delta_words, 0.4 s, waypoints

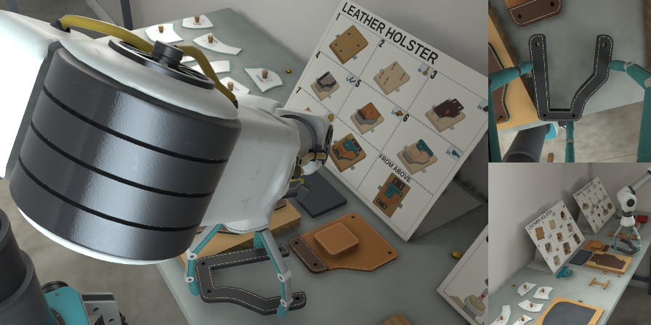R 2 664 507, 0 100 0, -29 0 -96, 139, tips 0 -74 199, 67 39 199, -65 38 199. Base. Camera 704, 0 64 76, 100 0 0

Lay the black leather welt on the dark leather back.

R left 3 up 16 away 10 ccw 2 close 15t500510501i485490502m515491502
